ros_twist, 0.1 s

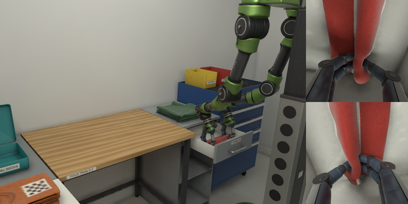R 395 -154 707, 3 0 -100, 100 -1 3, 10, tips 0 -17 144, 12 10 145, -12 9 146. L 397 64 706, 3 0 -100, -100 2 -3, 9, tips 0 17 144, 12 -10 145, -12 -9 145. Base. Camera -672 1460 1497, 73 -62 -28, -64 -77 3

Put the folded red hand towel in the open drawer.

right_twist: {linear: {x: 0.015, y: 0.004, z: -0.017}, angular: {x: 0.00, y: 0.00, z: 0.00}}
right_gripper: {position: 0.000}
right_thumb: {thumb_x: 0.000, thumb_y: 0.000, thumb_z: 0.000}
right_index: {index_x: 0.000, index_y: 0.000, index_z: 0.000}
right_middle: {middle_x: 0.000, middle_y: 0.000, middle_z: 0.000}
left_twist: {linear: {x: 0.016, y: 0.000, z: -0.019}, angular: {x: 0.03, y: 0.01, z: 0.00}}
left_gripper: {position: 0.000}
left_thumb: {thumb_x: 0.000, thumb_y: 0.000, thumb_z: 0.000}
left_index: {index_x: 0.000, index_y: 0.000, index_z: 0.000}
left_middle: {middle_x: 0.000, middle_y: 0.000, middle_z: 0.000}
cmd_vel: {linear: {x: 0.000, y: 0.000}, angular: {z: 0.00}}
